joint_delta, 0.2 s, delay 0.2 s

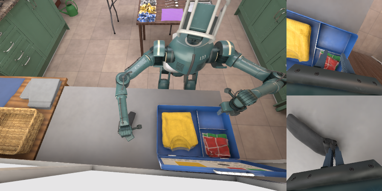R joints 94 44 -109 58 97 -88 -114, 549 -408 804, -14 -12 -98, 79 59 -19, 8. L joints 99 45 -79 105 -79 104 -112, 432 186 965, 0 -1 -100, -10 100 -1, 41. Torso joints 279. Base. Camera 723 -242 1725, -46 -7 -89, -7 100 -5

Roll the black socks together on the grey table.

R544615504639516593579501 L502499501499502502500500 T498 B500500500
